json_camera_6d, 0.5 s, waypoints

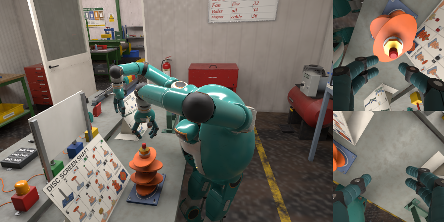R -264 7 1271, 3 93 38, -49 -32 81, 59, tips 0 -39 146, 12 37 147, -12 37 146. L -97 111 1013, -2 81 59, -95 17 -27, 34, tips 0 26 146, 12 -25 147, -12 -25 146. Base. Camera 1580, -4 -92 -38
{"right": {"position": [-0.264, 0.007, 1.271], "rotation": [-0.869, 0.210, -0.448, -0.494, -0.316, 0.810], "gripper": 0.059, "thumb": [0.000, -0.039, 0.146], "index": [0.012, 0.037, 0.147], "middle": [-0.012, 0.037, 0.146]}, "left": {"position": [-0.097, 0.111, 1.013], "rotation": [0.316, 0.566, -0.761, -0.949, 0.167, -0.269], "gripper": 0.034, "thumb": [0.000, 0.026, 0.146], "index": [0.012, -0.025, 0.147], "middle": [-0.012, -0.025, 0.146]}, "base": [0.000, 0.000, 0.000]}

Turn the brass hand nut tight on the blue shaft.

{"right": {"position": [-0.264, 0.008, 1.271], "rotation": [-0.869, 0.211, -0.447, -0.494, -0.316, 0.810], "gripper": 0.059, "thumb": [0.000, -0.039, 0.146], "index": [0.012, 0.037, 0.147], "middle": [-0.012, 0.038, 0.147]}, "left": {"position": [-0.037, 0.076, 0.984], "rotation": [0.315, 0.566, -0.762, -0.949, 0.169, -0.267], "gripper": 0.034, "thumb": [0.000, 0.027, 0.145], "index": [0.012, -0.025, 0.147], "middle": [-0.012, -0.025, 0.146]}, "base": [0.000, 0.000, 0.000]}
